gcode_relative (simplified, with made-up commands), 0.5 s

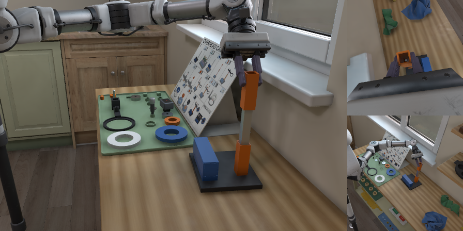R 850 -59 272, 5 -68 -73, -100 -7 0, 28. Base. Camera 630 -788 492, 5 92 -39, 100 -5 1

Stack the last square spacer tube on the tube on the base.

G91 G1 X-0.1 Y0.0 Z-69.2 A0.0 B0.1 C-0.4 S0.4
